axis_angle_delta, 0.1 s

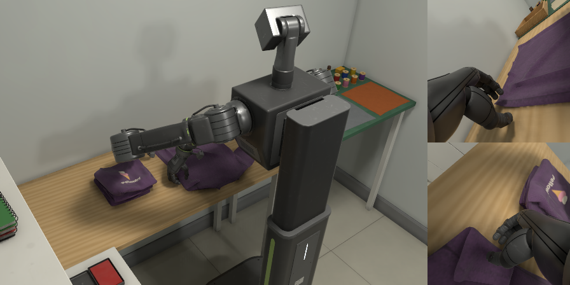R 334 183 25, -5 -30 -95, 17 94 -31, 22, tips 13 22 105, 18 56 105, 4 57 105, -10 57 102, -23 59 92. L 554 183 31, 21 -31 -92, -53 76 -38, 33, tips 13 -16 104, 17 -62 106, 3 -62 106, -10 -63 102, -23 -64 92. Base. Camera -788 903 1181, 64 -49 -59, -59 -81 3

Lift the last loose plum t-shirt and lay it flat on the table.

right position: 0.0 -0.1 -0.6; gripper: 2.2; thumb: 0.0 0.0 0.0; index: 0.0 0.0 0.0; middle: 0.0 0.0 0.0; ring: 0.0 0.1 0.0; little: 0.0 0.1 0.0
left position: 0.0 0.0 0.0; gripper: 3.3; thumb: 0.0 0.0 0.0; index: 0.0 0.0 0.0; middle: 0.0 0.0 0.0; ring: 0.0 0.1 0.0; little: 0.0 0.0 0.0
base: 0.0 0.0 0.0
